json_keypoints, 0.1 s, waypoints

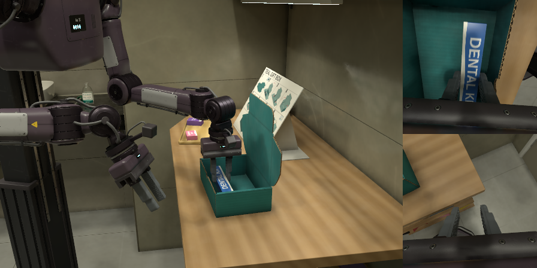R 372 -204 138, 51 -1 -86, 0 -100 1, 36. L 468 85 61, 0 0 -100, -92 -38 0, 31. Base. Camera 641 -886 556, -22 91 -34, 98 22 -3
{"right": {"points": [310.7, -203.0, 241.0, 372.3, -176.4, 137.6, 372.1, -232.5, 138.3]}, "left": {"points": [468.0, 84.2, 180.6, 444.2, 74.8, 60.6, 491.3, 94.4, 60.6]}, "base": [0.0, 0.0, 0.000]}

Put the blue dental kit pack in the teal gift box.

{"right": {"points": [310.7, -202.7, 241.0, 372.3, -176.2, 137.6, 372.2, -232.3, 138.3]}, "left": {"points": [467.6, 84.7, 152.8, 445.8, 75.8, 32.8, 489.7, 94.1, 32.9]}, "base": [0.0, 0.2, 0.000]}
